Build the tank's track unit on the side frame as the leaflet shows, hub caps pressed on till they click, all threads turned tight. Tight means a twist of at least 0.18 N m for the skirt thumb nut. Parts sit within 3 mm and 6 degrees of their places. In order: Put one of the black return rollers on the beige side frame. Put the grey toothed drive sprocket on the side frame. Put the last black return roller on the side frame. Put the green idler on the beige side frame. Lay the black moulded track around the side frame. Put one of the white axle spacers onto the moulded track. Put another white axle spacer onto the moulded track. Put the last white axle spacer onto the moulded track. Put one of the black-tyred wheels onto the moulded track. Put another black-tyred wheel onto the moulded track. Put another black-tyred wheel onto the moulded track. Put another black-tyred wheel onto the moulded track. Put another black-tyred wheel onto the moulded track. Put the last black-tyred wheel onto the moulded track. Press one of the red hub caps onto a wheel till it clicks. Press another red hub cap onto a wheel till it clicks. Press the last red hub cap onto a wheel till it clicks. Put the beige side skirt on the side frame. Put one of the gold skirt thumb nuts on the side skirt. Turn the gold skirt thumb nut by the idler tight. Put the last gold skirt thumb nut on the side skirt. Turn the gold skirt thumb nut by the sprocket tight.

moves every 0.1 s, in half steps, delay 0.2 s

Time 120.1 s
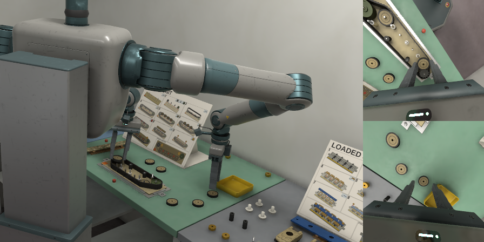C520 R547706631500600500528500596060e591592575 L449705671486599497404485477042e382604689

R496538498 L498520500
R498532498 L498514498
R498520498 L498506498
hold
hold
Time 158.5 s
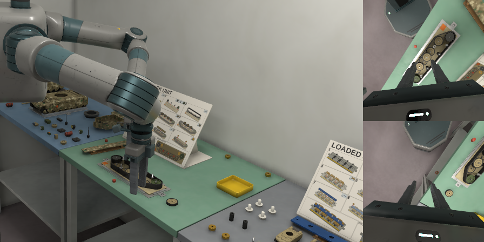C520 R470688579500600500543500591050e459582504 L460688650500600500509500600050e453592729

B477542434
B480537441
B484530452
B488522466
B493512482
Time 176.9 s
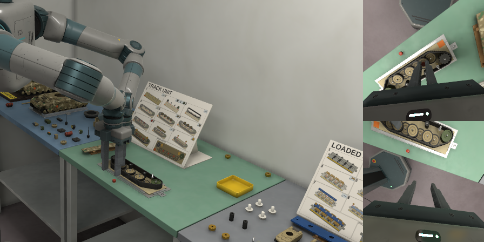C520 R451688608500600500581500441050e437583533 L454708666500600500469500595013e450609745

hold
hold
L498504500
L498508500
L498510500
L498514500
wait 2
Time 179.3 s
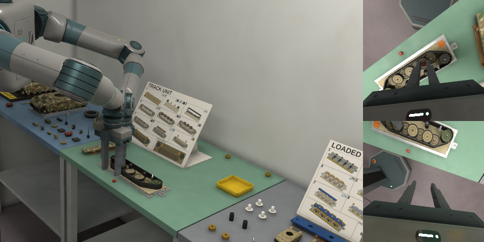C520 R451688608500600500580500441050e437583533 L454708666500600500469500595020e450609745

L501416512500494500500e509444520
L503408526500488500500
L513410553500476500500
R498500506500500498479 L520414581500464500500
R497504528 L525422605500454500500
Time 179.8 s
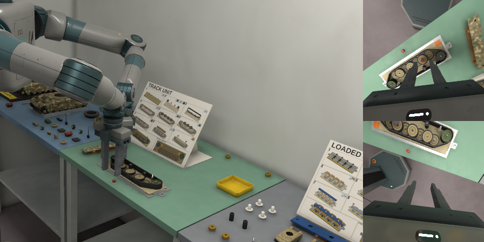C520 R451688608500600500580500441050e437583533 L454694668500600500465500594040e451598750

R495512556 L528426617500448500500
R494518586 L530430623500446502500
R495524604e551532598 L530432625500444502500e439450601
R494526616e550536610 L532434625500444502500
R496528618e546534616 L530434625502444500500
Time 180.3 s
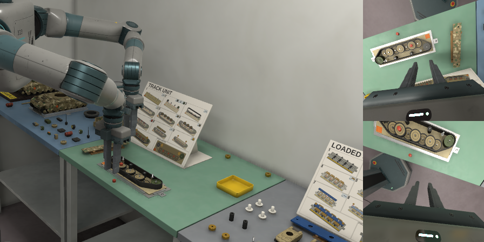C520 R451690617500600500580500441029e443587543 L460678690500600499435501576040e440588773

R493528610 L530432625502444500500
R495532594 L530432625502444500500
R495538564 L530432623500444500500
R496544536 L532432623500444500500
R497540514 L530432621502444500500
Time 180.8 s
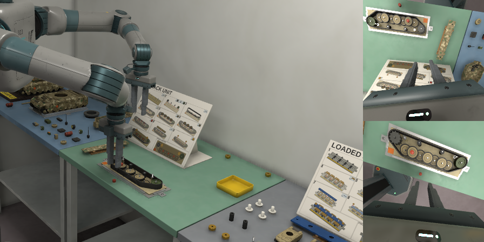C520 R450697640500600499580500441029e450595564 L467665717500600499410500544040e425580792

R498532504 L532432621502442500500e440468545
R498520500 L530434623502442500500
R498512498 L532438627502444500500
R498506498 L532446629502444500500
L533454631500444500500
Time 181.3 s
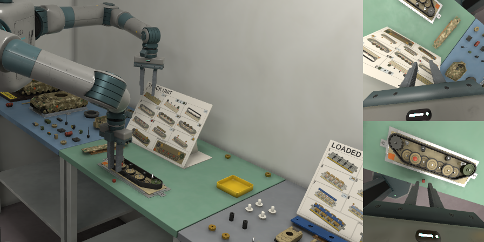C520 R450704644500600500581500441029e449600567 L474651743500600499400500504040e411574802

L533464633500442500500
L533472637502442500500
L533478637502444500500e484494509
L535482636502444500500e490492504
L533496633502446500500
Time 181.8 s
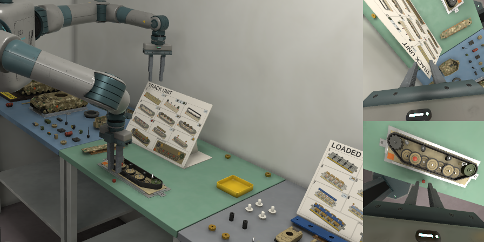C520 R450704644500600500581500441029e449600567 L481643771500600499407499463040e403573807

L530518623502450500500
L522554589504464500500
L515586555504476498500
L505610524
L500618508
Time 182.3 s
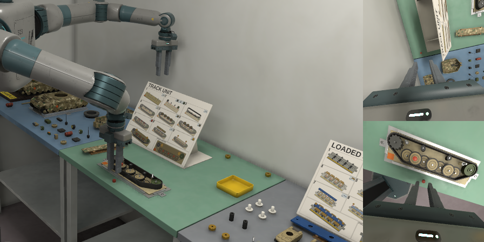C520 R450704644500600500581500441029e449600567 L487647796499600499425498434040e403575807

L498620500
L498622498e525538485
L498622498
L498622498
L496620496
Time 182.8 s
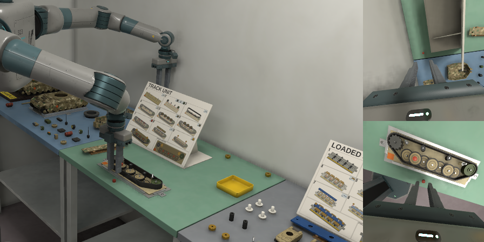C520 R450704643500600500581500441029e449600567 L488672798499600500427499431040e406583805

L496618496
L496604498
L498586498
L498560498
L498538498
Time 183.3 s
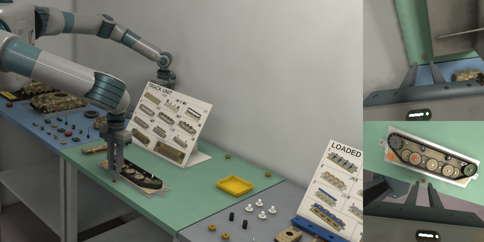C520 R450704644500600500581500441029e449600567 L488697798500600500427499431040e411593801

L496520498
L498510498
L498504498
hold
hold
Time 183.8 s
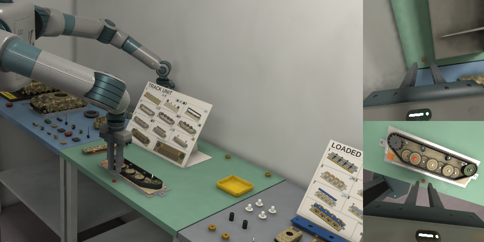C520 R450704643500600500581500441029e449600567 L488704798500600500427500431040e412596799

hold
hold
hold
L498496496
R498498496
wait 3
R498514498
R498530496
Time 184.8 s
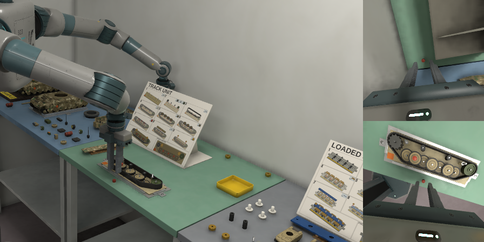C520 R450704643500600500581500441029e449600566 L488705798500600500427500431040e412596799

R498544496
R498548496
R496544498
R498538498500500500500e497522512
R496524498 L496496498
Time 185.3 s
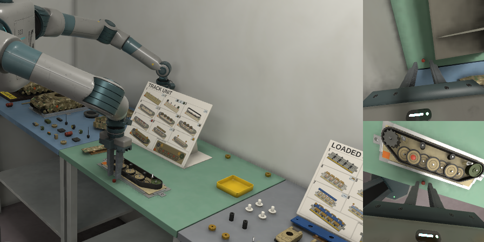C520 R450713643500600500580500441029e448606567 L488705798500600500427500431040e412596799

hold
R498502500
R498498500500500500471
hold
hold
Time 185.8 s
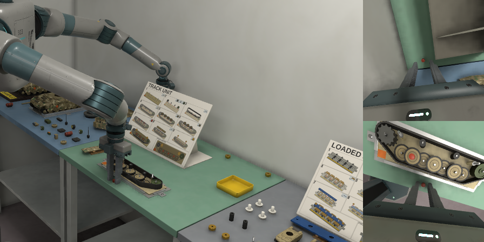C520 R450716643500600500580500441026e448607568 L488705798500600500427500431040e412596799

hold
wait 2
R498472498
R498446498
R500422500
R504416502
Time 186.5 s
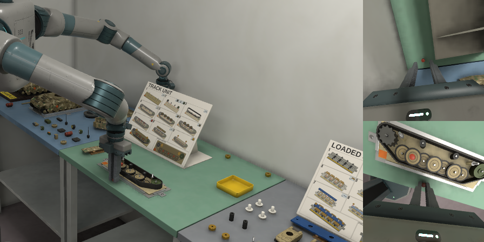C520 R450712643500600500580500441013e448605568 L488705798500600500427500431040e412596799

R521422515
R540436532e515458525
R559460549e516472549
R569480559e515488563
R559506549e509508556
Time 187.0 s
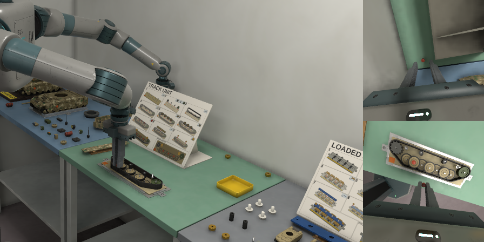C520 R455698648500600500580500441013e451596570 L488705798500600500427500431040e412596799

R542524534e504518544
R521532515502500498500
R508530504
R500524500
R498516498
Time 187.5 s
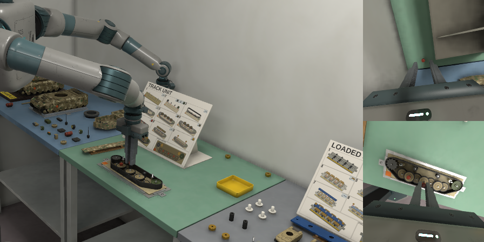C520 R464702655500600500580500441013e452598578 L488705798500600500427500431040e412596799

hold
hold
hold
R498500498
hold
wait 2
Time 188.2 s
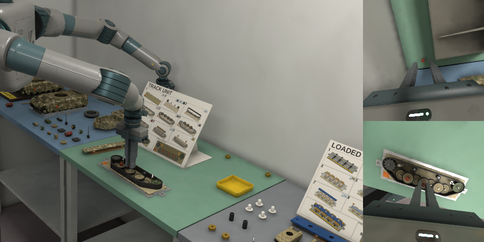C520 R464704655500600500580500441013e452600579 L488705798500600500427500431040e412596799

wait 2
R496500498 L496512496
R496502496 L494528494
R496506496 L494542494
R498510498 L496544496
R498512498 L496540498
R498512498 L498534498
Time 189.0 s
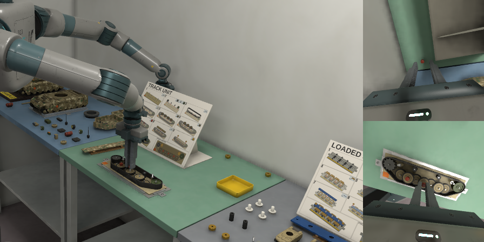C520 R464705654500600500580500441013e451601579 L487710797500600500427500431040e413599798

R498510498 L498520498
R498506498
R498504498 L498500498
R498502500
L498498498500500500460
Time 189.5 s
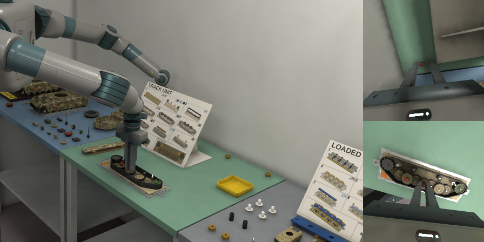C520 R464708654500600500580500441013e451602579 L487716797500600500427500431040e414602796

hold
L498496498
hold
hold
hold
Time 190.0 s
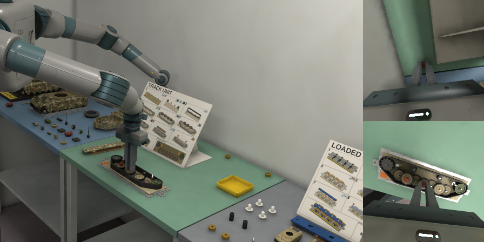C520 R464708654500600500580500441013e451602579 L487716797500600500427500431013e414602796

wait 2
R498504498
R498506498
R498510498
R498512498
hold
R498510500
R498506500
R498500500
R498498500
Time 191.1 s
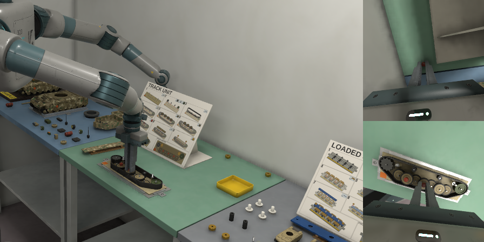C520 R464708654500600500580500441013e451603579 L487716797500600500427500431013e415602796

R498496500
R498494500
hold
hold
R498494500502500500510
R498494500502500500507
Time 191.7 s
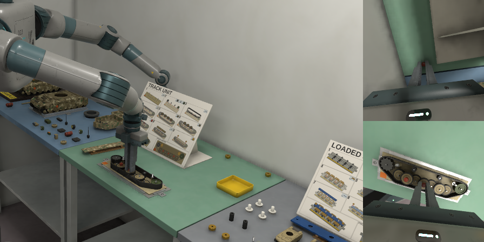C520 R464708654500600499580500441013e451603579 L487716797500600500427500431013e414602796

hold
hold
R498486496 L498480498
R498460496 L498450498
R497434486500500500520 L498418498e491454518
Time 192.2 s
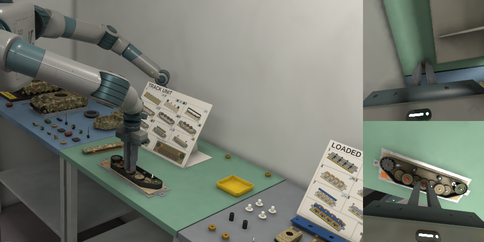C520 R464708655500600500580500441020e451602579 L487716797500600500427500431013e414602796

R497422472 L496394498
R495428444 L496382498
R494446414 L496378498
R490464388 L498378498
R492478374e473468395 L498378496
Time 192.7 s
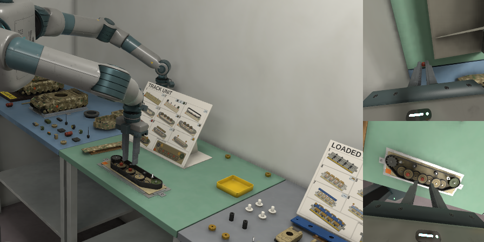C520 R464695649500600500580500441040e451593569 L487698797501600500427500431013e409591802

R491484368 L498378496
R491486366 L496378498
R489488366 L498378500
R489490366 L496378500
R491490366e441478397 L498378498
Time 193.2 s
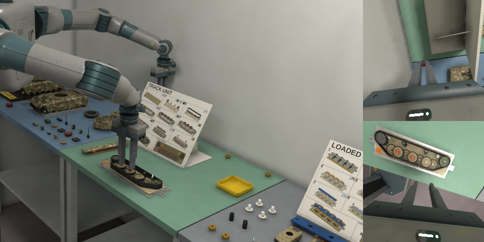C520 R462691623500600501580500441040e443587545 L487673797500600500427500431013e404581806

R489490366e437474401 L498378496
R489488368 L497384482500504502500
R490488372 L494396456500508502500e510464494
R492490384 L488426424500516502500e516472491
R493492404 L487462395500522500500e519482489
